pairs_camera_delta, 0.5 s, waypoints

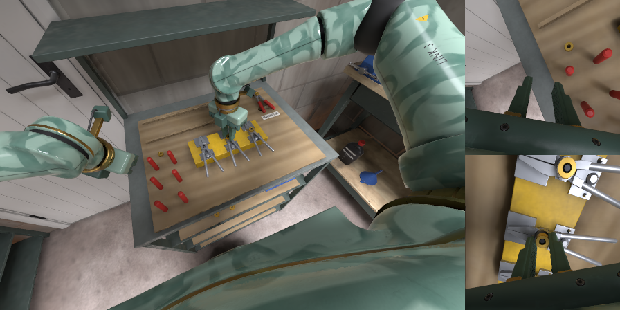R -14 -69 539, 0 56 83, 81 49 -33, 19. L -295 13 427, -21 10 97, 93 34 16, 30. Base. Camera 483, 0 -56 -83

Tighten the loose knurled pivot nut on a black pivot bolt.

R: position x=+0 y=-1 z=+1 rotation rx=-0.1 ry=-6.2 rz=-9.3 grip=+10 | L: position x=+0 y=+0 z=+0 | base forward=+0 left=+0 turn_left=+0.0
